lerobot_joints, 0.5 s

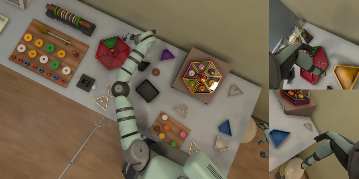R joints 34 108 -19 123 108 -52 32, 476 -333 148, -1 0 -100, 92 39 -1, 81, tips 13 -10 103, 18 89 104, 3 90 105. L joints 81 63 -52 54 85 -120 132, 643 520 114, 0 0 -100, -4 -100 0, 74, tips 13 4 104, 20 -83 105, 5 -82 105. Torso joints 152. Base. Camera 219 320 1279, 15 5 -99, 45 -89 2
{"right_j1.pos": 33.9, "right_j2.pos": 108.4, "right_j3.pos": -19.4, "right_j4.pos": 122.9, "right_j5.pos": 108.0, "right_j6.pos": -52.4, "right_j7.pos": 31.8, "right_grip.pos": 100, "right_thumb_x.pos": 12.6, "right_thumb_y.pos": -10.4, "right_thumb_z.pos": 103.3, "right_index_x.pos": 17.8, "right_index_y.pos": 89.0, "right_index_z.pos": 104.3, "right_middle_x.pos": 3.4, "right_middle_y.pos": 89.6, "right_middle_z.pos": 105.3, "left_j1.pos": 80.8, "left_j2.pos": 62.9, "left_j3.pos": -51.6, "left_j4.pos": 53.8, "left_j5.pos": 84.9, "left_j6.pos": -119.6, "left_j7.pos": 131.6, "left_grip.pos": 92, "left_thumb_x.pos": 12.7, "left_thumb_y.pos": 4.1, "left_thumb_z.pos": 104.4, "left_index_x.pos": 19.8, "left_index_y.pos": -82.8, "left_index_z.pos": 105.2, "left_middle_x.pos": 4.9, "left_middle_y.pos": -82.0, "left_middle_z.pos": 105.4, "t1.pos": 152.5, "forward.pos": 0.0, "left.pos": 0.0, "turn_left.pos": 0.0}

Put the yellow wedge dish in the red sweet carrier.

{"right_j1.pos": 33.9, "right_j2.pos": 108.6, "right_j3.pos": -19.4, "right_j4.pos": 123.0, "right_j5.pos": 108.0, "right_j6.pos": -52.1, "right_j7.pos": 31.8, "right_grip.pos": 100, "right_thumb_x.pos": 12.6, "right_thumb_y.pos": -10.3, "right_thumb_z.pos": 103.3, "right_index_x.pos": 17.8, "right_index_y.pos": 89.0, "right_index_z.pos": 104.3, "right_middle_x.pos": 3.4, "right_middle_y.pos": 89.6, "right_middle_z.pos": 105.3, "left_j1.pos": 86.9, "left_j2.pos": 45.2, "left_j3.pos": -54.5, "left_j4.pos": 30.2, "left_j5.pos": 84.3, "left_j6.pos": -125.4, "left_j7.pos": 149.1, "left_grip.pos": 91, "left_thumb_x.pos": 12.8, "left_thumb_y.pos": 4.1, "left_thumb_z.pos": 104.4, "left_index_x.pos": 19.8, "left_index_y.pos": -83.0, "left_index_z.pos": 105.2, "left_middle_x.pos": 4.9, "left_middle_y.pos": -82.2, "left_middle_z.pos": 105.4, "t1.pos": 152.5, "forward.pos": 0.0, "left.pos": -0.1, "turn_left.pos": 0.0}
